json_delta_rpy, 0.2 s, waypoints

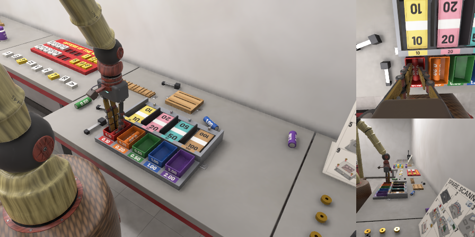R 301 224 41, 0 0 -100, 42 -91 0, 23. Base. Camera 93 -507 630, 43 68 -60, 86 -51 4

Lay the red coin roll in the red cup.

{"arm": {"position": {"x": -0.1, "y": 0.3, "z": -0.1}, "rotation": {"roll": 0.1, "pitch": 0.0, "yaw": 0.0}, "grip": 0.25}, "base": {"forward": -0.1, "left": -0.1, "turn_left": 0.0}}
